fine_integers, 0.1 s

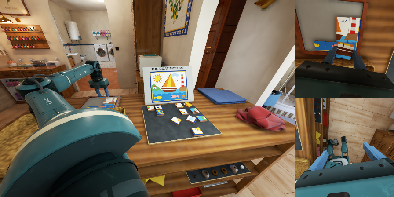R 357 -214 398, 0 0 -100, 0 -100 0, 110. L 152 768 114, 9 10 -99, 79 -61 1, 49. Base. Head 57 30. Camera 78 76 443, 47 73 -50, 84 -55 0
35700,-21438,39822,-31408,-2,-11,11000,15215,76760,11414,-27661,-13652,-1919,4908,0,0,0,9942,5229

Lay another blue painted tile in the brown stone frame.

35711,-21445,39823,-31414,-1,-5,11000,12569,81092,8713,-26669,-15254,-1975,4327,9,-5,-1,9940,5230
